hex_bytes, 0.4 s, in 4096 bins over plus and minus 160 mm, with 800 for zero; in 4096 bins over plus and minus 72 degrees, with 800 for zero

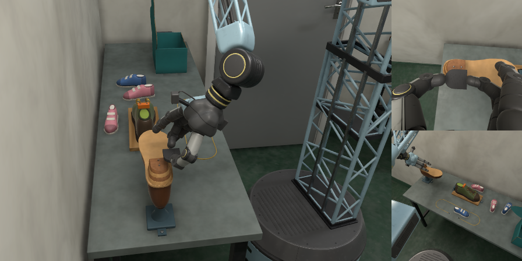R -41 580 755, -57 81 -10, -18 -1 98, 42, tips 0 -35 158, 30 94 176, 0 30 160, -30 95 176. Camera 818, 2 56 83, 100 -4 0

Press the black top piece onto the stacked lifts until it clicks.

84A80383A800800800D2A800800800800800800800800800800800800
